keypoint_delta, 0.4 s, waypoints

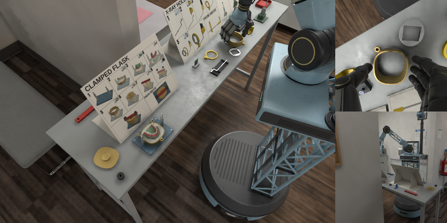R 402 887 1146, -1 100 -1, -93 -1 -38, 103, tips 0 -63 176, 30 63 178, 0 63 178, -30 63 179. Base. Camera 924, 0 83 56, 100 0 0

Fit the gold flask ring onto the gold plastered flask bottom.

R500500500483499493517499507t500498500i500484500m500484500r500483500 B500500500
